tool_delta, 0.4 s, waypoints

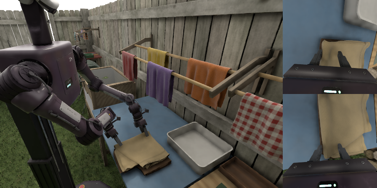R -158 742 760, 48 86 -17, 43 -40 -81, 51. L 20 742 847, 37 90 -25, 43 -40 -81, 51. Base. Camera 811, 0 44 90, 100 1 0

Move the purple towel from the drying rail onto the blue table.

R521501441517500506500 L508496438517505504500 B500500500
